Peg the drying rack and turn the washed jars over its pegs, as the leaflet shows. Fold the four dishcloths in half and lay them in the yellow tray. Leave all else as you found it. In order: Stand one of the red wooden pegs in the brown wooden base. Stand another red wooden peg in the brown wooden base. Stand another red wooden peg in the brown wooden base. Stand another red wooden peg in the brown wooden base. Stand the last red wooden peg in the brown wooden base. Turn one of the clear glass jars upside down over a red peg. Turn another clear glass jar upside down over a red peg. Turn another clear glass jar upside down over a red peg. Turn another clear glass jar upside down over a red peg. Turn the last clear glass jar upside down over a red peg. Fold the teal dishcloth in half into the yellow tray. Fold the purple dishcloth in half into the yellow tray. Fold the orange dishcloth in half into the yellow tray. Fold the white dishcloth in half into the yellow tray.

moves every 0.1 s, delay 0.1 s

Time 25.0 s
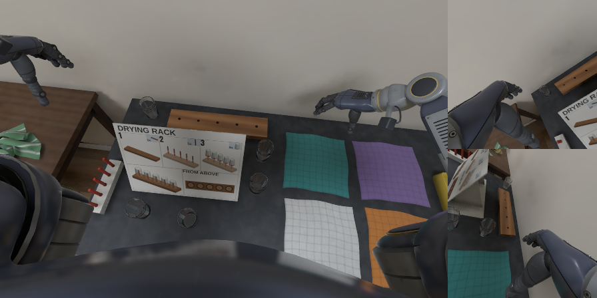C564 R587637342500600500424500565096t515488623i521606624m504606625r487607622l472604602e617592251 L400589337500600500490500400096t515512623i521394624m504394625r488397622l472396603e382591256 E506564

Lr503549450l507560465
Lr502522455l504536454
Lr501504477l501507468
Ll500499487
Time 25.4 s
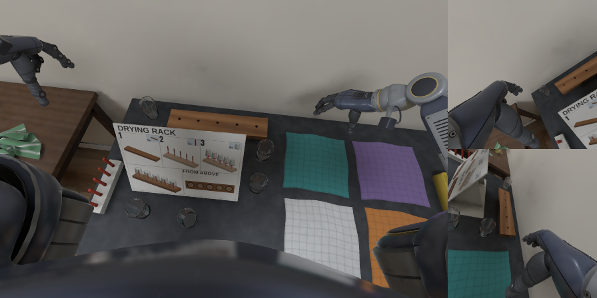C564 R587637342500600500424500565096t515488623i521606624m504606625r487607622l472604602e617592251 L400589337500600500490500400096t515512623i523394624m506394625r490460571l478463568e382591256 E506564

Lt500499501i500503501m500502500r500500497l501499495
L498503497500501500500t500490501i500513501m500510500
L496508496500502500500t500488501i500514501m500512500
L494514495500504500500t500485501i501511500m500512500
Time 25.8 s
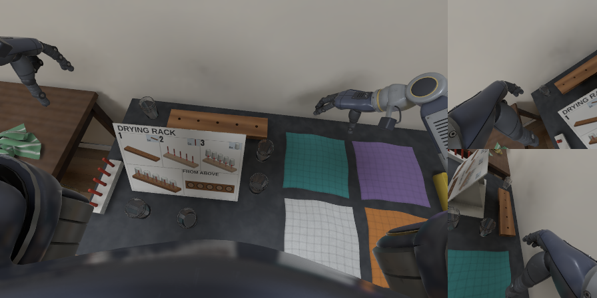C564 R587637342500600500424500565096t515488623i521606624m504606625r487607622l472604602e617592251 L399590336500600500490500401095t515509624i523400626m506397625r490460567l479461560e382591256 E506564

L491519493500506500500t500487500i501510500m500512500
L489522492500507500500t500487500i500511500m500512500
L488525491501507500500t500487500i500511500m500512500
L487527491501507500500t500489500i500511500m500512500
